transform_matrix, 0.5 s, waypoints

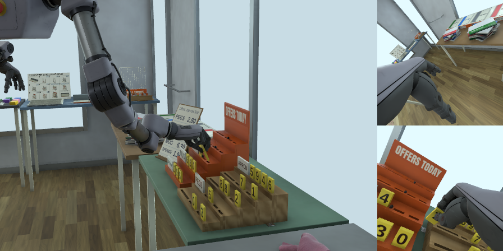R 331 -550 162, 35 -42 -83, 33 -78 53, 0, tips 15 39 123, 21 55 125, 5 54 125, -12 42 56, -28 39 52. L 592 425 346, 0 0 -100, -100 0 0, 96, tips 15 12 123, 26 -105 124, 5 -106 125, -16 -106 122, -40 -102 103. Base. Camera -1168 -868 547, 95 24 -19, 24 -97 -2
right matrix: 0.875 0.330 0.355 0.331 0.465 -0.778 -0.422 -0.550 0.137 0.534 -0.834 0.162; gripper: 0.000; thumb: 0.015 0.039 0.123; index: 0.021 0.055 0.125; middle: 0.005 0.054 0.125; ring: -0.012 0.042 0.056; little: -0.028 0.039 0.052
left matrix: 0.000 -1.000 0.001 0.592 -1.000 0.000 0.002 0.425 -0.002 -0.001 -1.000 0.346; gripper: 0.096; thumb: 0.015 0.012 0.123; index: 0.026 -0.105 0.124; middle: 0.005 -0.106 0.125; ring: -0.016 -0.106 0.122; little: -0.040 -0.102 0.103
base: 0.000 0.000 0.000

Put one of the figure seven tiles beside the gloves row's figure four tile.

right matrix: 0.866 0.281 0.413 0.418 0.469 -0.744 -0.477 -0.526 0.173 0.606 -0.776 0.157; thumb: 0.021 0.077 0.100; index: 0.019 0.032 0.114; middle: 0.005 0.034 0.113; ring: -0.011 0.042 0.057; little: -0.027 0.039 0.052
left matrix: 0.000 -1.000 0.001 0.593 -1.000 0.000 0.000 0.425 0.000 -0.001 -1.000 0.346
